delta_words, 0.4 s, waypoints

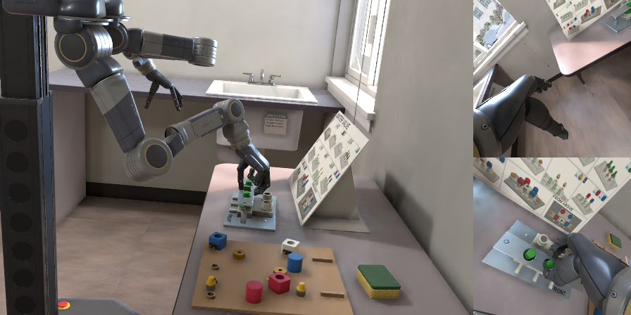R 73 481 1342, -17 98 6, 98 18 -11, 29, tips 15 25 124, 24 68 125, 6 69 125, -10 43 56, -22 41 51. L -250 351 1809, 0 100 0, -99 0 -10, 96, tips 15 12 123, 21 -106 124, 4 -106 125, -13 -107 122, -28 -104 102. Base. Camera 556, 2 28 96, 100 -8 0

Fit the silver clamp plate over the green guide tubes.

R down 3 close 14t505529489i498488496m500487496r500500500l501499501 L near 1 tipaway 0 B500500500
